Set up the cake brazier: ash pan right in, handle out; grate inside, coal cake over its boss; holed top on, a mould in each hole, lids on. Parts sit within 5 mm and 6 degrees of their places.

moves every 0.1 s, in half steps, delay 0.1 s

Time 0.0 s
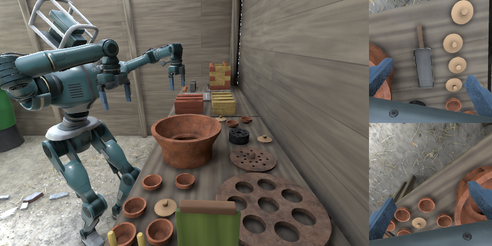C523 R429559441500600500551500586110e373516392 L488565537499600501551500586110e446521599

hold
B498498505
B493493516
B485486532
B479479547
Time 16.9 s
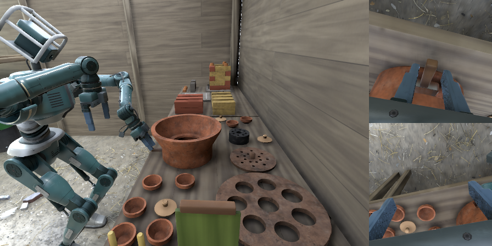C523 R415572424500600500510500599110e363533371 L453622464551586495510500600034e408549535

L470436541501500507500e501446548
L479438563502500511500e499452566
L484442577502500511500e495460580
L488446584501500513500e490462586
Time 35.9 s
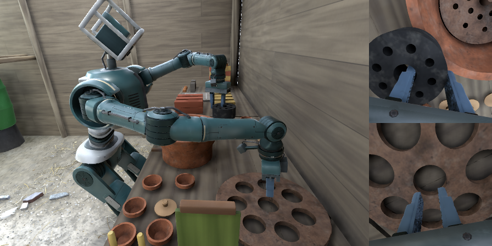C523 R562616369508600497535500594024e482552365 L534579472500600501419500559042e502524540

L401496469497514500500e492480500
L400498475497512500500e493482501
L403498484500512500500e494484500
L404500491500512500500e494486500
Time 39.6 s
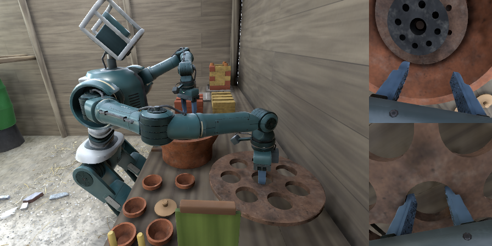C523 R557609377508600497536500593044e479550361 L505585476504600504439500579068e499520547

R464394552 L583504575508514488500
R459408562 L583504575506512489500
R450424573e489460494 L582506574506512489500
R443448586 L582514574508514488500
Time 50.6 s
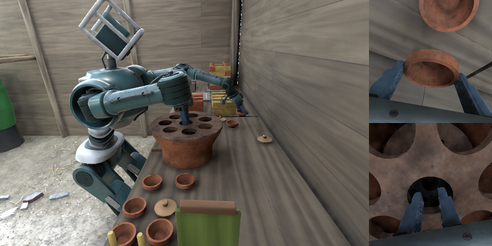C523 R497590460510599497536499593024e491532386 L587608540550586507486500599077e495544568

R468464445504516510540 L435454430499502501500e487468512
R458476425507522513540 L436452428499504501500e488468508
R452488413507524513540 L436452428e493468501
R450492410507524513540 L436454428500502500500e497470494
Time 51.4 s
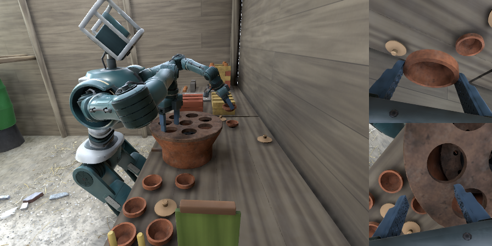C523 R480581427494600506562499578074e470534353 L559588509550587506489500599077e491530569

R451502415511524512500 L436454428500502500500e508468471
R454518418511526512500 L436460428500502500500e510466464
R456536423511528512500 L432464427
R468560442512526510500 L431476425500502500500
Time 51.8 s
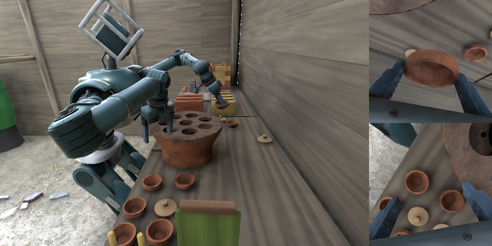C523 R470584409487598516576499564093e443541337 L545579494550587505491500600077e493523563

R477582461512526510500 L429488424
R485594473511526509500 L429500424499502501500
R487594477511524506500 L431506425499504501500e515478434
R488580484510518505500 L440510435
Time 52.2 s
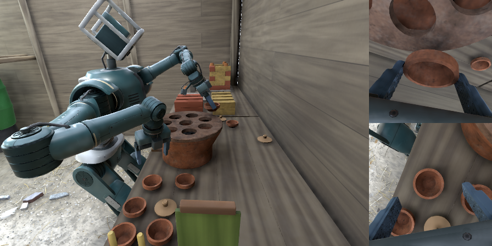C523 R465602400484595528588500548093e421549333 L530577477550587504492501600077e497518551

R492564491508514503500 L452512449
R497536497 L474510472
R499510499500502500500
hold
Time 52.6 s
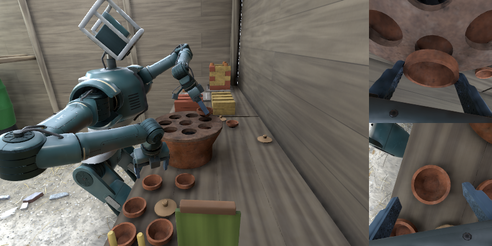C523 R464613399485593534591500541093e414550333 L522579468550587503493500600077e499516540

hold
R501500499
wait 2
L503500500
hold
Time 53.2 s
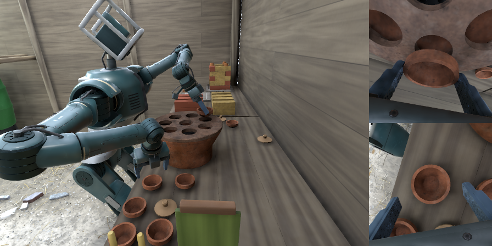C523 R464613399485593534591500541093e414550333 L522579468550587503493501600077e499516540

hold
hold
R497520506 L499514499
R494540511 L499528499
R492550515 L499534499
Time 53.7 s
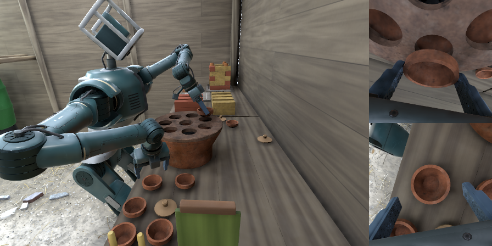C523 R464614399485593534591500541093e415550333 L522580468550587503493501600077e500516540

R492550515501502501500 L499532499
R494544514 L499524499
R495532510500500500460 L500514500500500500510
R498518507499500499460 L500508500
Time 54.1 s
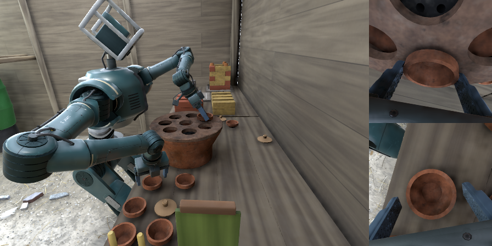C523 R462625402484593534591501540093e419552333 L522587468550587503493501600077e501520539

R498508504500500500460
R499502501500500500460 L500502500
R500500500500500500490
R500500500500500500490
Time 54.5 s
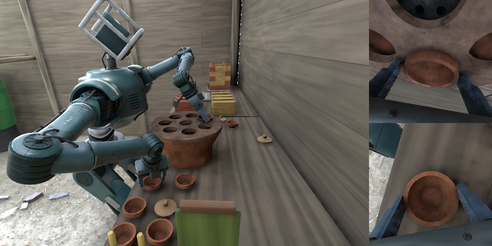C523 R462627403485593534591500541077e420552333 L522588468550587503493501600087e502520538

R500498500500500500490 L500498500
R500490500 L500490500
R499474501 L500482500
R500450503503500503500 L500472500
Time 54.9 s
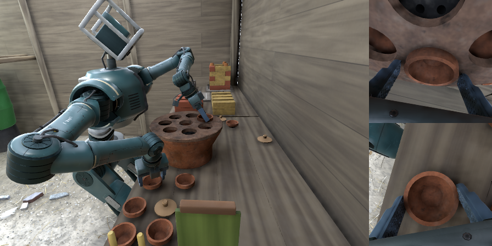C523 R462626403485593534591500540077e420552333 L522586468550587503493501600087e501520539

R500428506502500509500 L504464504e488478508
R501410513504500516500 L520464528500500506500
R502398520505498523500 L539472557500498511506
R502392523505498526500 L554486576499498514500
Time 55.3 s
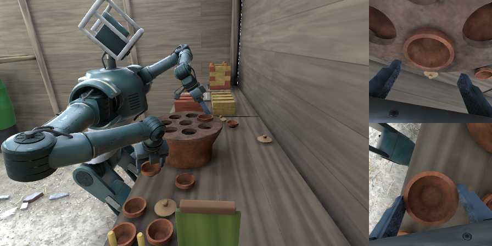C523 R462609405477591536591507540077e419551333 L525579472547588503493500600087e499517542

R503392524505500523500 L560500583501498516500
R506396530505500520500e558474506 L562514584499498517500e489518538
R511402539504500516500e568466511 L559526584499496517500e482528557
R519420559501500510500 L558536583498496515500e487540550
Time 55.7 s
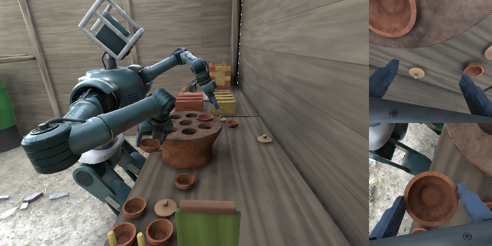C523 R463586411463585538589520541077e431548333 L537580489536593504491500600093e495521557

R525442580 L556546581498498515500e490544542
R529468596500500497500 L557548576499498514500e493532528
R527486603500502492500 L555550577499496514500
R523498604499502487500 L555548577498496515500
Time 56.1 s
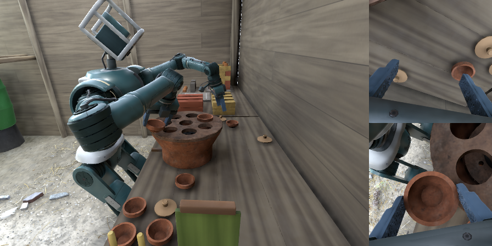C523 R468576429462585537589521541077e451540340 L549590507525597503489500599093e493529566

R521504606498500483500 L555550577498498515500
R519510605498500477500e583460575 L554550576498498515500
R516514603497502473500e573454582 L554550576499498514500
R511516588497502476500e559460579 L554550576499498514500
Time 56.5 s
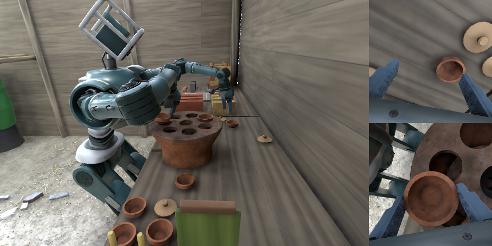C523 R471577451474590535591510541077e471533355 L561601524512599501486501599093e494537568

R507518570499500482500e544474568 L551550573498498515500
R504512540500500489500 L543546561499498514500
L534540545501498510500
L519524523
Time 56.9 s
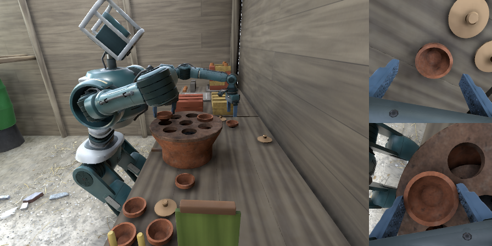C523 R472580464485593534591500541077e481526369 L571612538501600500485500599093e499544562

L507508507
hold
hold
R501514499 L500520500500498500500
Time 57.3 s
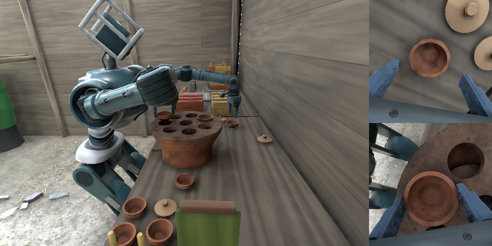C523 R472580464485593535591500541077e481526369 L572614540500600500485500599093e500547559

R501526499 L499540499
R501532499 L497552497
R500530497 L499552499
R500520497 L499546499
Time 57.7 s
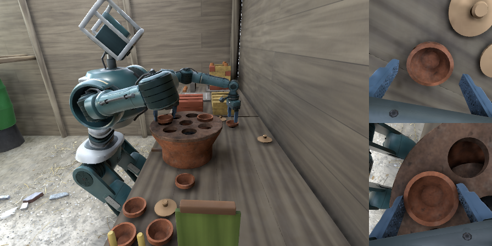C523 R472585463485593535591500541077e482529369 L572622540500600500484500599093e501550558

R500514500500500500510 L500534500500500500460
R500508500 L501520499500500500460
R500504500 L501508499500500500460
L500502500500500500460
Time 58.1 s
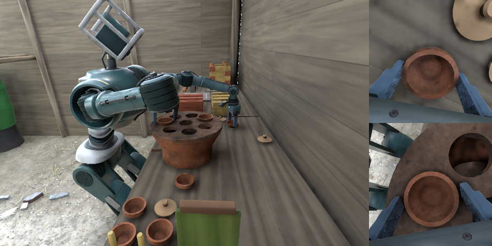C523 R472588463485593535591500541087e482531369 L572628540500600500484500599077e501555556

L500502500500500500490
R500500500 L500502500500500500490
R500498500 L500500500500500500490
R500492500 L499490501
R500482500 L499476499e495478507
R500470500 L498454486499498499500
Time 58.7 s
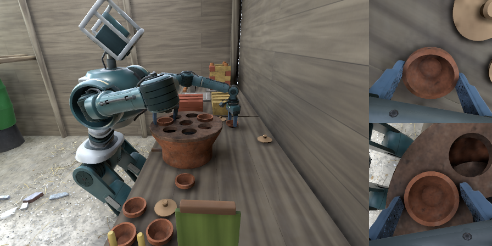C523 R472587463485593535591500541087e482531369 L572628540500600500484500599076e501554557

R500466494497500500500 L496438469500496500500
R506468462493496498500 L489434447500492500500
R511476427489490494506e458488452 L483438426500490500500
R515488402485488492500 L476442416500490500500
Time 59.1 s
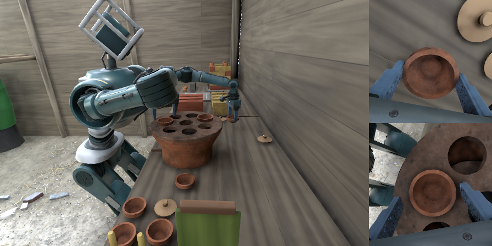C523 R473581460485594532591500542087e480528366 L571616533500600500481500598076e501547558

R517502392482486492500 L475442414499490501500
R519508387482486492500 L474444415499490501500e507462475
R520510386483486491500 L472446417500490500500
R520510386482486489500e430516445 L469444417500490500500
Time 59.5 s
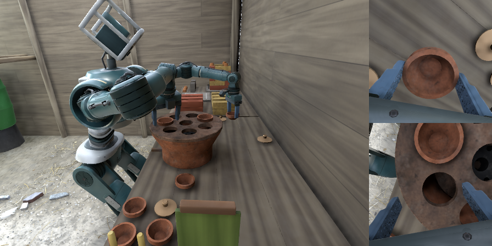C523 R477580438489597520586500550093e467529353 L566604515500600500473500596076e502540554

R519510387482486489500 L466444417499490501500
R519510387482486489500 L462444421499490501500
R521514388482486489500 L461446422500490500500
R523524389482488487500 L458444422500490500500
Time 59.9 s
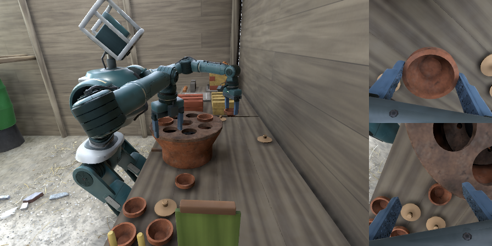C523 R482582413495600507581500559093e452534341 L559592497500600500466500594076e503533548

R523534392482488487500 L456446423500490500500e500464462
R520544395482486487500 L453448423500490500500e497464462
R521550399484486485500 L448454423499490501500e499470460
R521554402485486487500 L442464423499490501500e499474460
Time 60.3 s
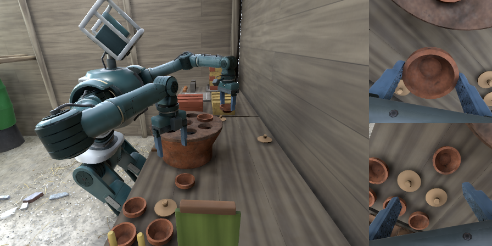C523 R486588390505600495575500567093e436542335 L549580480501600501459500591076e503526540

R522554400485486487500 L439474423500490500500e497476459
R522554400485486484500 L434484422500490500500e497480456
R521554402485488484500 L431494422499490501500e496484455
R521554402485488484500 L428504425499488501500
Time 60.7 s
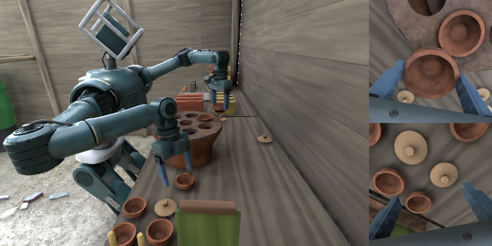C523 R491600369516598486567500574093e421548333 L536574463500600501452500588076e503521531

R524552405485486484500 L429512432500488500500
R520548419488488487500 L441524445500492500500
R517542438492492488500 L458532463499494501500
R510526466 L478524482
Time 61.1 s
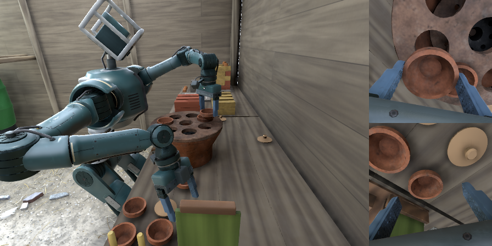C523 R496611349527594479560500580093e411551333 L522577449501600501445500583076e502519521

R503508489
R501500499 L500500500
hold
R503504500 L500502500
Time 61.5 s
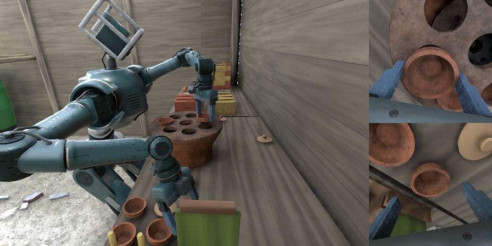C523 R497614345530593478559500581093e409551333 L519580446500600500444500583076e503520520

R507518496 L500514500
R515536489 L500528500
R519546485 L501534499
R518546487 L500532500
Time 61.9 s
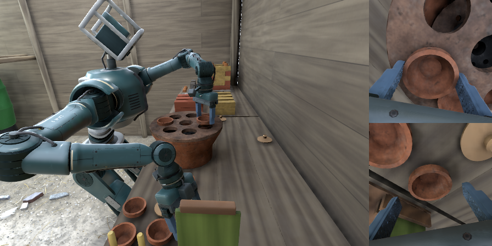C523 R499619343530593478559500581093e411551333 L519584446500600500444500583076e503522520

R513540488 L500524500
R512530492497498500460 L500516500500500500511e500500497
R506518495497498500460
R501508499500500500460 L500502500
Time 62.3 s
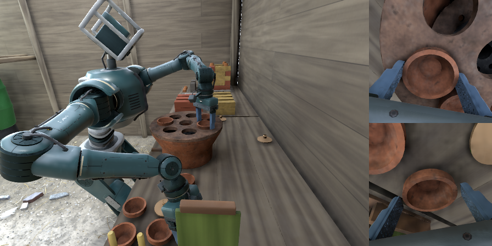C523 R502627341530593478558501581083e416551333 L519589446500600500444500583082e504524519

R500502500501502499460
R500500500500500500490 L500502500
R500500500500500500490
R500498500500500500490 L500498500
R500490500 L500490500
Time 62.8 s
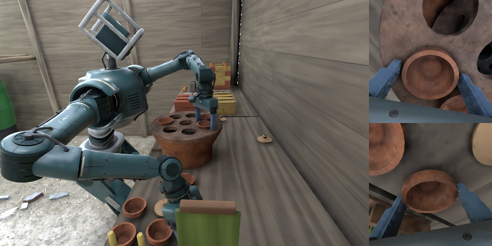C523 R502627341530593477558501581077e417551333 L519589446500600500444500583087e504524519

R500474503 L500482500
R501454516500498500500 L500472500
R500438533500496500500 L504464504501500499500
R501432557500494500500 L532464520505506493500
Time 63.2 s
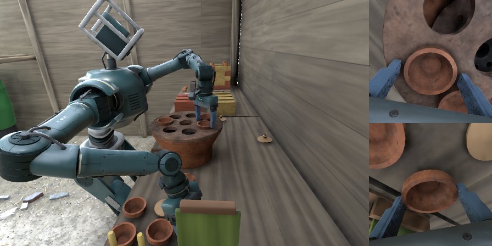C523 R502622342531593478558501582077e416551333 L519585446500600500444500583087e504522519

R500434576500490500500 L564468539508514485460
R502438588500490500500 L587482553512520481460
R502440591501490501500 L598494559512522478460e498494521
R501440592501490501500e550484501 L601506559509522478464e500500524
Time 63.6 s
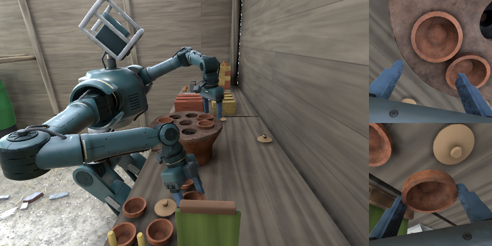C523 R502608358532592479553500585077e418550333 L531579454509599505451500587076e503520522

R501442592500490500500e555476504 L601512559509522478500e503508527
R501440589500490500500 L600518558509522478500e506514524
R501442589500490500500 L602520558509522475500
R502442591500490500500 L601522556507522475500
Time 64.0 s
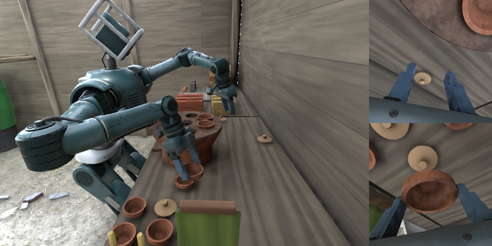C523 R502595377533593482546501589077e430545333 L553581467526596509467500594040e503521528

R501442592500488500500 L598524556505520476500
R502444593500488500500 L600526555505522473500e505524528
R501450595500490500500 L596532550504522472500e505526526
R502462599501490501500 L580552543502522473500e506536527
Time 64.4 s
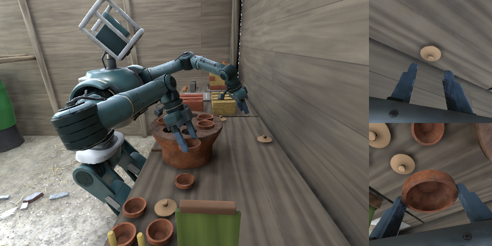C523 R502582397535592484539501592077e447537339 L574587479545589508483500598040e505527534

R502476605500490500500 L565576532502524473500e506550530
R501492608500490500500 L550592522500524473500e508552523
R502502605500490500500 L538598511498522474500
R501510589501490499500 L528588504498518480500
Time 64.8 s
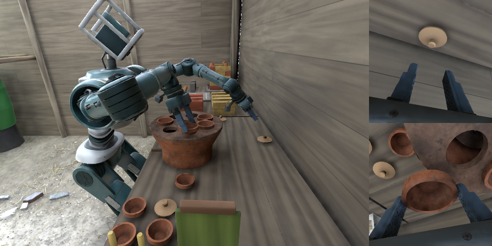C523 R501577420536593487532501595077e467527353 L589601487562578501500499600040e506536539

R502512569501492499500e546486558 L523572504498514486500
R500508538 L513540502498508491500
R499502514 L503514500
hold
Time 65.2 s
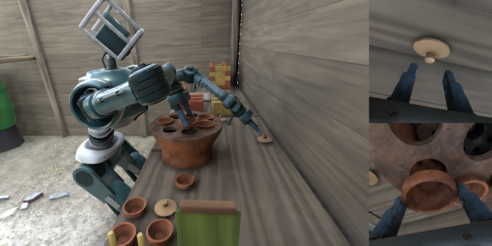C523 R501579435536592489527501596077e478524365 L594616488570571493510500599040e507546540

hold
R503514497
R503530497
R502536496
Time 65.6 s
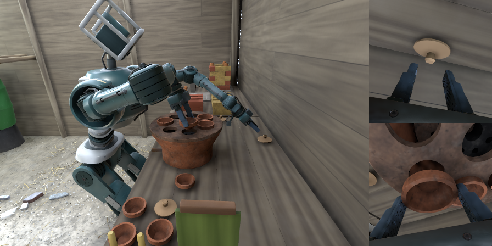C523 R501580435537592489527500596077e478525365 L594616488570571492510500599040e507546540

R501532499
R501524499
R500514500500500500510
R500508500
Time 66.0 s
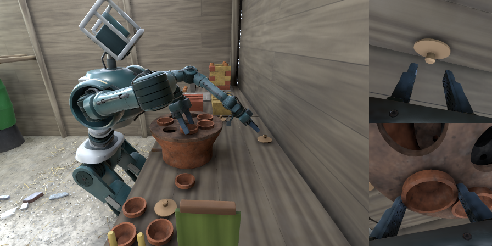C523 R502587435536592489527500596077e479528365 L594616488570571492510500599040e507546540

hold
R500502500
hold
hold
R500498500
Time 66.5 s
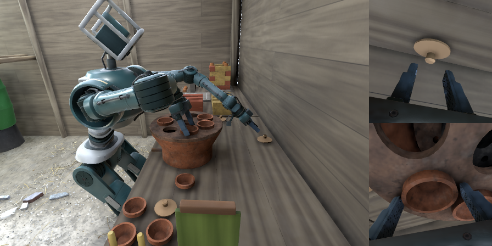C523 R502588435537592489527500596087e479529365 L594616488570571493510500599040e507546540

R500492500
R500482500
R500472500
R500464494
